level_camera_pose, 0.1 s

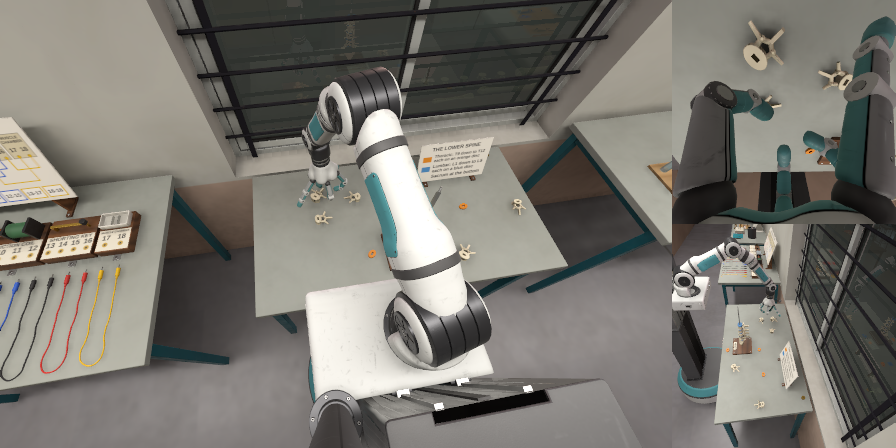R -31 854 605, 11 99 -8, 79 -13 -59, 48, tips 0 -32 132, 108 -35 133, 19 26 132, -19 26 132, -113 -36 129. Base. Camera 981, 0 88 48, 100 0 0
R492714401511599492579487441048t500500500i500500500m500500500r500500500l500500500 B500500500

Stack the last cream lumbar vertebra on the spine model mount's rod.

R484721409503600497573496432049t500499500i504499496m501500500r501499500
